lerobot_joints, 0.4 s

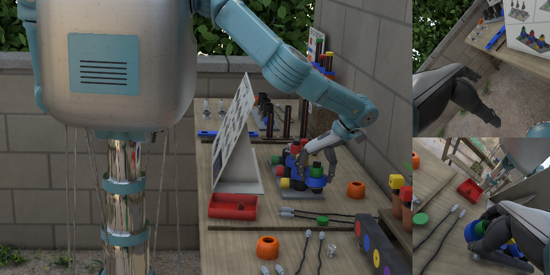R joints -51 38 44 74 90 -93 -139, -4 -544 91, 0 0 -100, 11 99 0, 51, tips 15 12 124, 21 78 125, 4 78 126. L joints 6 4 -65 102 -28 -84 65, 282 -35 94, 0 0 -100, -100 0 0, 96, tips 15 12 123, 21 -106 124, 4 -106 125. Torso joints 519. Base. Camera -1495 -416 670, 94 11 -31, 13 -99 2
{"right_j1.pos": -50.5, "right_j2.pos": 38.1, "right_j3.pos": 44.0, "right_j4.pos": 73.7, "right_j5.pos": 90.2, "right_j6.pos": -92.5, "right_j7.pos": -139.4, "right_grip.pos": 53, "right_thumb_x.pos": 15.0, "right_thumb_y.pos": 12.1, "right_thumb_z.pos": 124.4, "right_index_x.pos": 21.2, "right_index_y.pos": 78.5, "right_index_z.pos": 125.4, "right_middle_x.pos": 3.7, "right_middle_y.pos": 78.4, "right_middle_z.pos": 125.7, "left_j1.pos": 5.5, "left_j2.pos": 3.8, "left_j3.pos": -65.3, "left_j4.pos": 101.6, "left_j5.pos": -28.0, "left_j6.pos": -84.2, "left_j7.pos": 65.0, "left_grip.pos": 100, "left_thumb_x.pos": 15.1, "left_thumb_y.pos": 11.9, "left_thumb_z.pos": 123.1, "left_index_x.pos": 21.2, "left_index_y.pos": -105.6, "left_index_z.pos": 124.3, "left_middle_x.pos": 4.1, "left_middle_y.pos": -106.2, "left_middle_z.pos": 125.3, "t1.pos": 519.3, "forward.pos": 0.0, "left.pos": 0.0, "turn_left.pos": 0.0}

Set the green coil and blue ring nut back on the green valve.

{"right_j1.pos": -59.2, "right_j2.pos": 42.0, "right_j3.pos": 51.6, "right_j4.pos": 92.2, "right_j5.pos": 92.9, "right_j6.pos": -101.2, "right_j7.pos": -135.9, "right_grip.pos": 37, "right_thumb_x.pos": 17.0, "right_thumb_y.pos": 46.9, "right_thumb_z.pos": 116.3, "right_index_x.pos": 20.5, "right_index_y.pos": 56.3, "right_index_z.pos": 121.3, "right_middle_x.pos": 4.7, "right_middle_y.pos": 64.3, "right_middle_z.pos": 121.6, "left_j1.pos": 5.5, "left_j2.pos": 3.8, "left_j3.pos": -65.3, "left_j4.pos": 101.5, "left_j5.pos": -27.9, "left_j6.pos": -84.2, "left_j7.pos": 65.0, "left_grip.pos": 100, "left_thumb_x.pos": 15.1, "left_thumb_y.pos": 11.9, "left_thumb_z.pos": 123.1, "left_index_x.pos": 21.2, "left_index_y.pos": -105.6, "left_index_z.pos": 124.3, "left_middle_x.pos": 4.1, "left_middle_y.pos": -106.1, "left_middle_z.pos": 125.3, "t1.pos": 519.3, "forward.pos": 0.0, "left.pos": 0.0, "turn_left.pos": 0.0}
